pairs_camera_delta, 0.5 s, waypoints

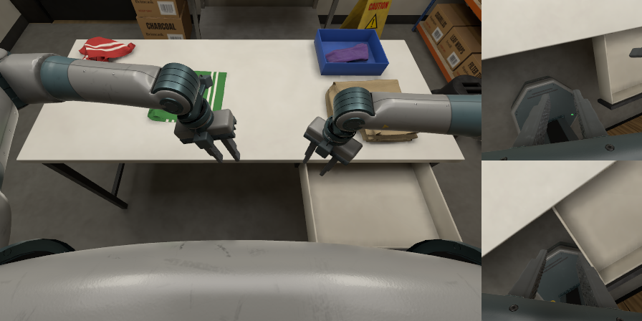R 228 14 692, 0 46 89, 74 60 -31, 51. L -35 -11 622, 31 45 84, 95 -8 -30, 39. Base. Head 0 63. Camera 1561, 0 -45 -89

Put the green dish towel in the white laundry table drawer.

R: position x=+5 y=+1 z=+1 rotation rx=+0.2 ry=+0.0 rz=+0.6 | L: position x=+5 y=+0 z=+0 rotation rx=+0.0 ry=-0.2 rz=+0.1 | base forward=+34 left=+23 turn_left=-0.1
